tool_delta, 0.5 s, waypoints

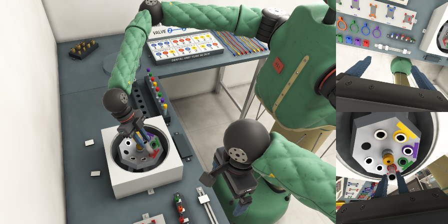R -79 786 584, 46 86 -21, 44 -1 90, 24. L 161 597 294, 0 100 0, -31 0 95, 110. Base. Camera 947, 1 73 69, 100 -2 0

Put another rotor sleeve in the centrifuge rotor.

R500499556501500500476 L500500500500500500500 B500500500
